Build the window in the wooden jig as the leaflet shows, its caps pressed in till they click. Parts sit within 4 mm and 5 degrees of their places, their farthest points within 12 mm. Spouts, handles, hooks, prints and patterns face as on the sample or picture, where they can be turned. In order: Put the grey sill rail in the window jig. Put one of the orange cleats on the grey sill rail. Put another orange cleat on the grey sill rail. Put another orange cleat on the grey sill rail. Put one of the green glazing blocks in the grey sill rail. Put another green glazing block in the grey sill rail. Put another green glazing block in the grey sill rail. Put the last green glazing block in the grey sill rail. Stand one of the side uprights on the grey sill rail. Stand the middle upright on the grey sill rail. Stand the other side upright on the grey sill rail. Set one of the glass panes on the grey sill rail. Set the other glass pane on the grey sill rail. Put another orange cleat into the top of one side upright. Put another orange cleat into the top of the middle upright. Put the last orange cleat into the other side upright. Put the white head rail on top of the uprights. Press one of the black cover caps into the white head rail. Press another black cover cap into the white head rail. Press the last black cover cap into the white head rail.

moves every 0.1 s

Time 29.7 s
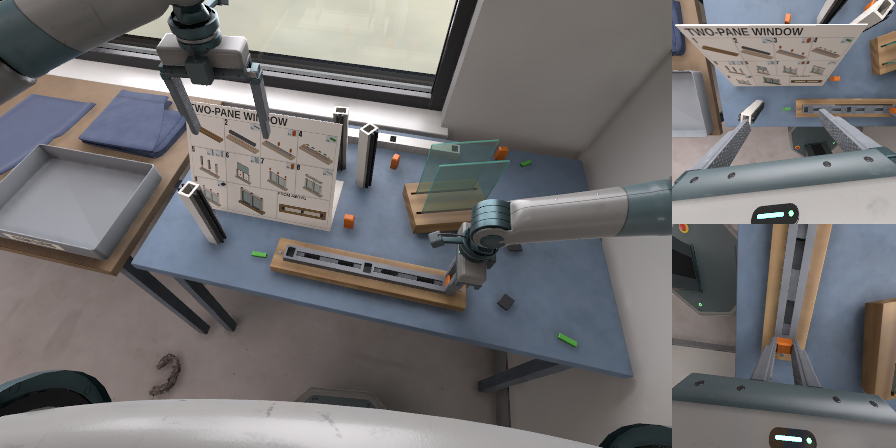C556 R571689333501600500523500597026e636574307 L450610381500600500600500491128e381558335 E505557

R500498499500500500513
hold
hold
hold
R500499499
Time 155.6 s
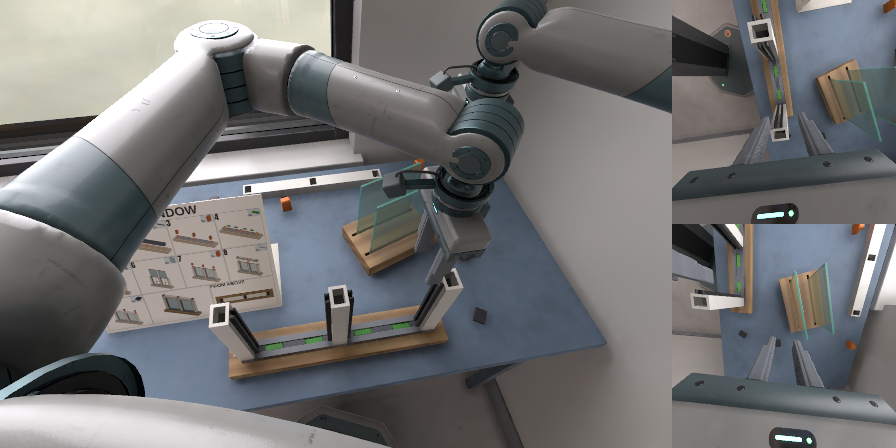C553 R557619371500600500485500599032e619549313 L537623324501600500485500599052e460557360 E514554

R451533518501468500500 L419477511
R460533515501477500500 L419479511
R474530509501487500500 L419480511
R486524505 L420481511
R495517501 L420481511
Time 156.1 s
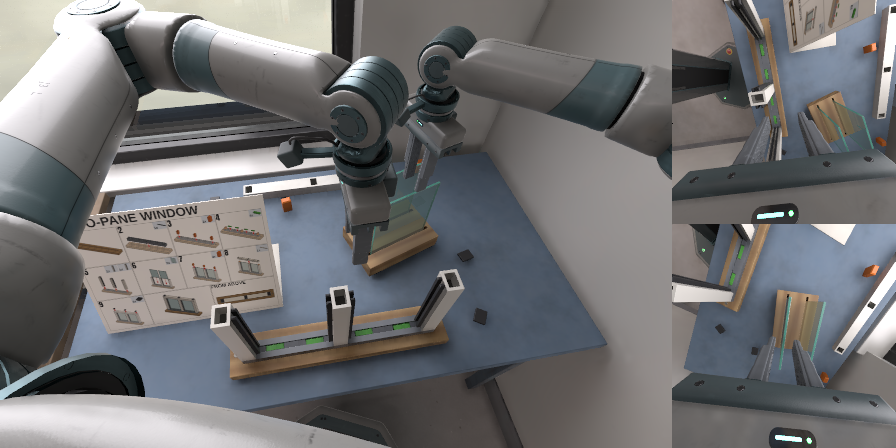C553 R543631377500600500455500589032e607557320 L506615329501600500485500599052e427550361 E514554

R499510499e498505500 L422482511
R500505498e499502500 L430483509
Re498500501 L440486508
R500501499 L455489505
L469492504
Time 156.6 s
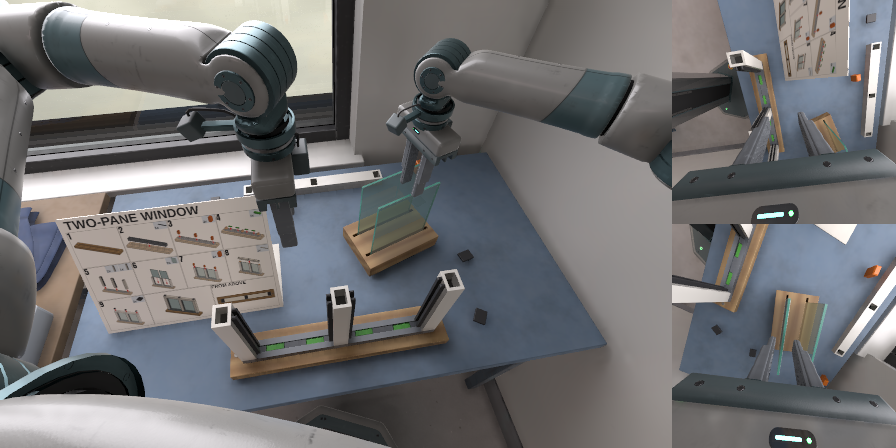C553 R543635377500600500455500589032e607558321 L480610334501600500485500599052e397547351 E514554

L481495502
L489497501
hold
L497498499
hold
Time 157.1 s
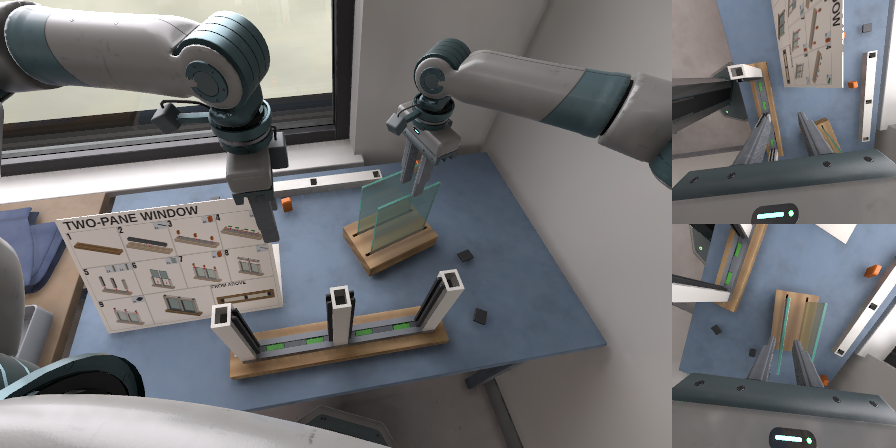C553 R543635377500600500455500589032e606558321 L474609335501600500485500599052e391546348 E514554

hold
hold
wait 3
R501499498 L503499498
R502499498
L503499498
